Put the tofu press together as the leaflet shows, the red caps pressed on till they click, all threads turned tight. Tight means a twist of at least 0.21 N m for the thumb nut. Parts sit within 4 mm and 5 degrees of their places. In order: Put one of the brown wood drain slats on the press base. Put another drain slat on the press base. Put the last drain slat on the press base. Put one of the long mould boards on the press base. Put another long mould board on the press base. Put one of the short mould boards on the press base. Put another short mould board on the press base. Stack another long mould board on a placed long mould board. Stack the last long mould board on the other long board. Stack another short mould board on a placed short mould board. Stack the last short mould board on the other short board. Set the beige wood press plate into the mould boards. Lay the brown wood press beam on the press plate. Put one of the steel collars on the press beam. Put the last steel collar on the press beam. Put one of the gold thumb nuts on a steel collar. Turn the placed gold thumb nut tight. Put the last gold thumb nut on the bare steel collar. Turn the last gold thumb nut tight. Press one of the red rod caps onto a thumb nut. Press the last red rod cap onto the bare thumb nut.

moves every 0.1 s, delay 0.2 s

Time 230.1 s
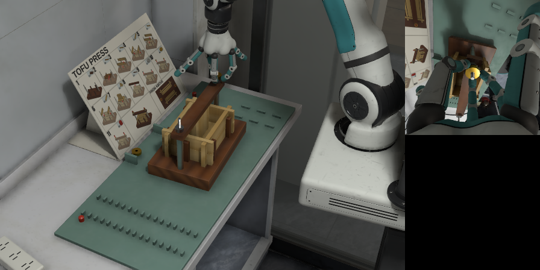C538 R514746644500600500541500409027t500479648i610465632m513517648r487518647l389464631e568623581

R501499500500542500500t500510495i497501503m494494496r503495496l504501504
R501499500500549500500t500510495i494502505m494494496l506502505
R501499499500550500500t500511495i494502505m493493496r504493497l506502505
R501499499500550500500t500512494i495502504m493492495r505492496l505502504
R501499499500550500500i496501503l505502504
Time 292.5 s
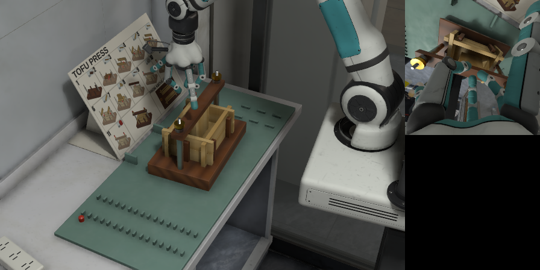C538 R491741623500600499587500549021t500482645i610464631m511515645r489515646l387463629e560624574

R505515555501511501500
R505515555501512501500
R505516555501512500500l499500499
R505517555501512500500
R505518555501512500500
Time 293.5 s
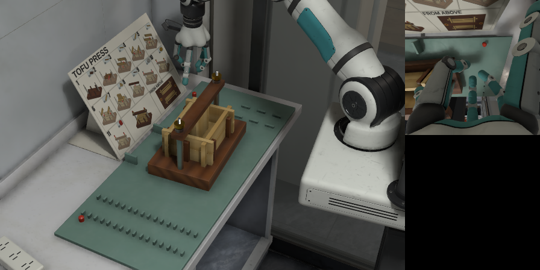C538 R497763682500600499600500508024t500480647i612464630m512516646r488517646l387464629e552661609

R501537507
R500528501
R500520499
R500510498
R500503498
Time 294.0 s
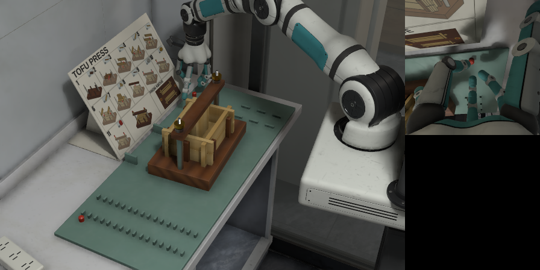C538 R497783690500600499600500503024t500480647i612464630m512516646r488517646l387464629e550676615

hold
hold
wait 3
R500498498
hold
hold
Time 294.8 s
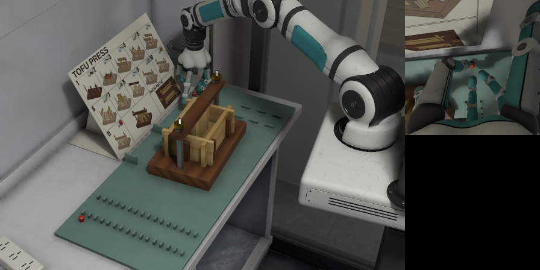C538 R497785689500600500600500503024t500480647i612464630m512516646r488517646l387464629e550677614

hold
R501506498
R501512498
R500514498
R500511499
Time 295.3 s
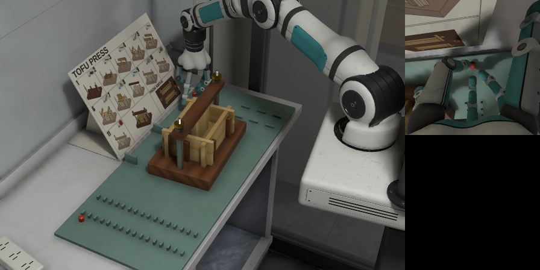C538 R497788689500600500600500503024t500480647i612464630m512516646r488517646l387464629e549678615

R501506499
hold
hold
Rt500502500i501500499m499499501r500499501
Rt500505500m497497500r502496500
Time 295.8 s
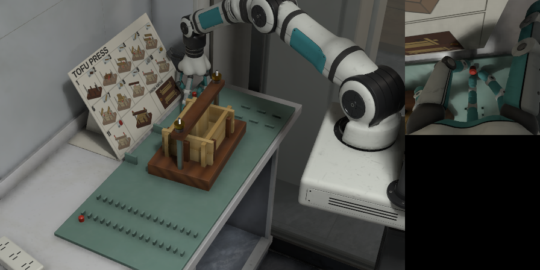C538 R497792689500600500600500503024t500480647i612464630m512516646r488517646l387464629e549680615

Rt500505500m497496500
R500499499t500506500m496495500r503495500
Rt500505500i502499498m497496500r503496500
Rt500505500m497496500r503496500
Rt500501499m500499499r504495499
Rt500505497m497496497r502497498
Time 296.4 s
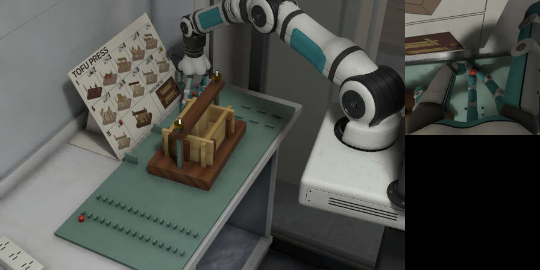C538 R497791689500600500600500503012t500486648i611464631m509512648r491511647l387464629e549680615

Rt500513492i499500501m493490493r506492494l504501503
Rt500520488i495502504m489485490r509487490l506502505
Rt500516490i492503507m491487492r508490492l506502505
Rt500515491l506502505
R501497499500501500500i494502505l506502505
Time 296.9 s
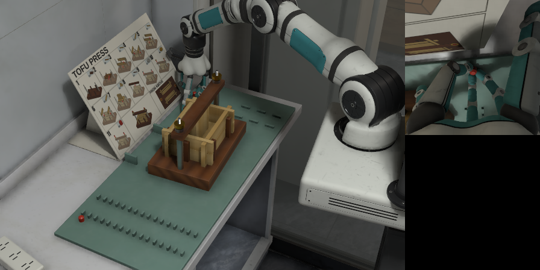C538 R497792689500600500600500503009t500488646i608465634m508511647r492510646l392465633e549681615

R501486499i494502505m491487491l506502505
R501473499l506502504
R501457498l507502504
R503446494l507502504
R505441487t500516490m490486490l507502504
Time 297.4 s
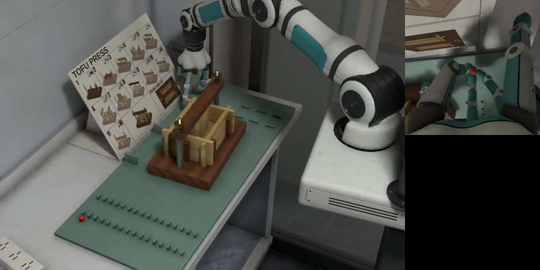C538 R497781688500600500600500502009t500488646i599468641m508512647r493510646l401468640e550673614

R508443479t500517490m490485490r509489492l507502504
R511448471t500519488m489484488r510488491
R514453464t500520486m488482486r511486489
R517459458l502501501
R518465453
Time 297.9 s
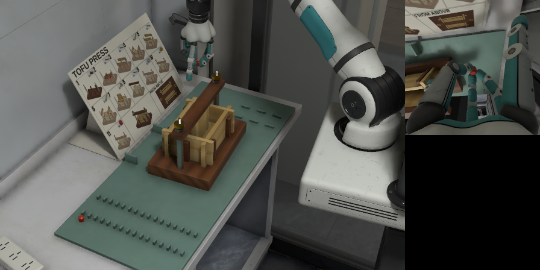C538 R502752676499600500600501502009t500489646i598468641m508511647r493510646l409471645e557645601

R519470450t500520487
R519474451
R517480457
R514487464
R510496476
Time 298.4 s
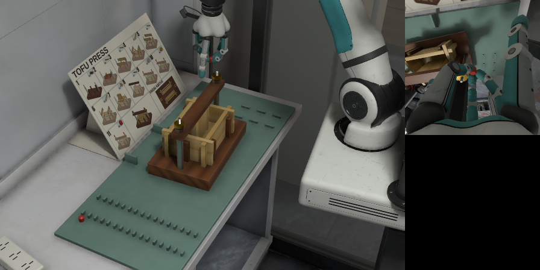C538 R511736651499600501600501502009t500489646i598468641m508511647r493509646l410471645e568624582

R506503486r512487490
R503504494
R501501498
hold
hold
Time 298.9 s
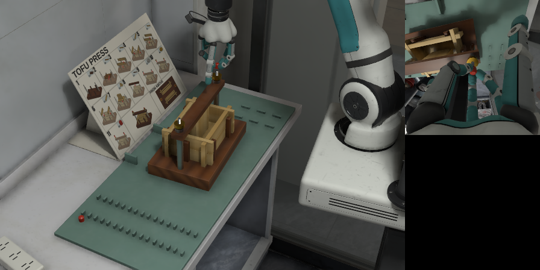C538 R514736643500600500600500502009t500489646i598468641m508511647r493509646l410471645e571621577

hold
hold
R501500500
R501500501
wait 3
R501500498501499500500
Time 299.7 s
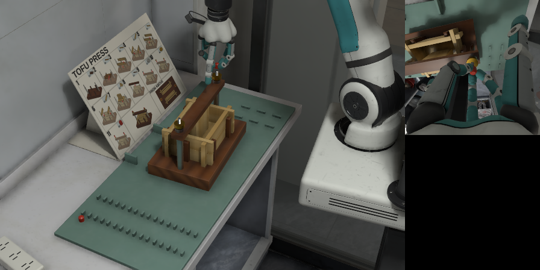C538 R514737644500600500600500502009t500489646i598468641m508511647r493509646l410471645e570621578

R501501498502499500500
R500502499
R501503499
R501505500
R501506500
R501506500
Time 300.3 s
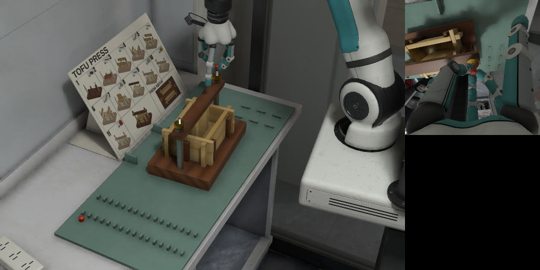C538 R514738643500600502600500503009t500489646i598468641m508511647r493509646l410471645e570621578

R501506500
R501506500
R501505500
R501505500
R501506500t501520487m487483487r513488489
